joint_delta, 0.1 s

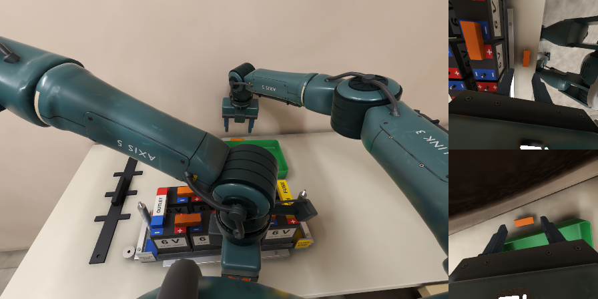R joints 90 14 -104 44 -89 70 -134, 670 -164 68, 23 -4 -97, -23 -97 -1, 70. L joints 109 -1 -103 119 -79 69 10, 240 -63 113, 0 -1 -100, -96 26 -1, 38. Torso joints 352. Base. Head -10 42. Camera 111 -15 486, 73 -13 -67, -17 -98 0

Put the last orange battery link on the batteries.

R502501500502500501501500 L479452449484461465610500 T499 B500500500
